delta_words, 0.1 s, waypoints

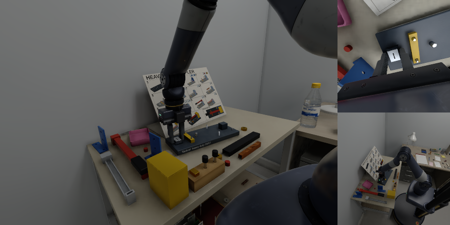R 9 278 531, 0 100 0, 91 0 42, 31. Camera 318, -2 31 95, 100 8 0

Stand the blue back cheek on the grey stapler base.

R up 4 tipaway 0 close 1
